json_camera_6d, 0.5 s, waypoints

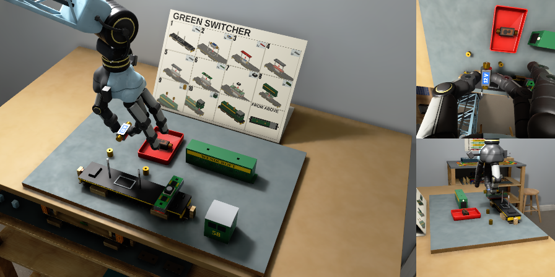R -208 -29 1083, -5 75 66, 96 22 -18, 19, tips 0 -21 176, 30 94 177, 0 21 178, -30 95 177. Camera 857, 5 -75 -66
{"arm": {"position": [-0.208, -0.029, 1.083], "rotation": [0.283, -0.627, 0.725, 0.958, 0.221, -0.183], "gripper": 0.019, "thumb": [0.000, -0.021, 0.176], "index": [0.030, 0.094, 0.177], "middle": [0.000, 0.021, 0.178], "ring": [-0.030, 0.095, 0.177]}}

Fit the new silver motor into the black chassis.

{"arm": {"position": [-0.202, -0.017, 1.037], "rotation": [0.961, -0.146, 0.233, 0.271, 0.643, -0.716], "gripper": 0.004, "thumb": [0.000, -0.013, 0.173], "index": [0.030, 0.094, 0.177], "middle": [0.000, 0.010, 0.175], "ring": [-0.030, 0.095, 0.177]}}
